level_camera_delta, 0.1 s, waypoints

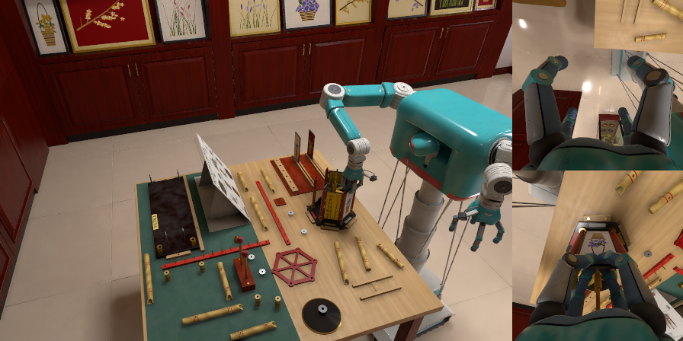R 385 1001 1208, -1 100 -1, -100 -1 -3, 5, tips 0 -9 122, 9 0 122, 0 9 122, -9 0 122. L 651 835 790, 0 100 1, -91 0 41, 106, tips 0 60 123, 59 0 123, 0 -60 124, -60 0 123. Base. Camera 1178, -1 59 80, 100 2 0

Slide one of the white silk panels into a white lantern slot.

R500503501500501500495t500511494i485499491m499485490r516499490 L499500500500501500501t500500500i500500500r500500500 B500500500
